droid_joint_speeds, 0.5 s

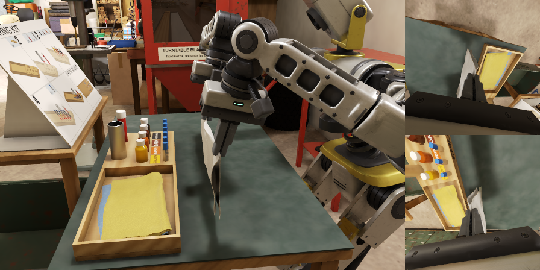R joints 104 7 -80 87 -90 97 -2, 442 49 199, 24 5 -97, -96 14 -23, 2. L joints 88 54 -60 98 -86 102 -55, 474 246 199, 20 -21 -96, 96 -14 23, 2. Torso joints 306. Base. Camera 649 778 453, -24 -90 -37, -96 26 -1

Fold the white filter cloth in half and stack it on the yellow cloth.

[0.01, 0.02, -0.13, -0.28, -0.31, -0.19, -0.34, 1.00, 0.03, -0.27, -0.09, -0.37, -0.30, -0.32, -0.21, 1.00, -0.001, 0.000, 0.000, 0.000]
